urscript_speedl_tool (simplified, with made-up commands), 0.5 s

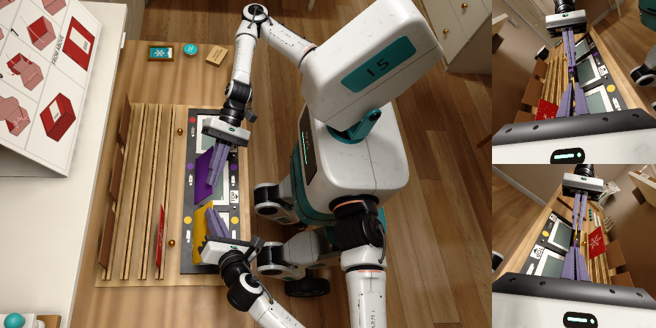R 0 914 446, -24 46 -86, -86 -50 -3, 2. L 3 913 349, -30 46 84, 86 50 3, 6. Base. Camera 1018, 9 87 48, 99 -10 0

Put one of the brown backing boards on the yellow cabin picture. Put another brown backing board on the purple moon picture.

right: speedl(in_tool([0.000, 0.000, 0.000, 0.00, 0.00, 0.00]), a=5)
right: rq_move(204)
left: speedl(in_tool([-0.002, -0.001, -0.001, 0.00, 0.00, 0.00]), a=5)
left: rq_move(204)
set_base([0.000, 0.000, 0.000])
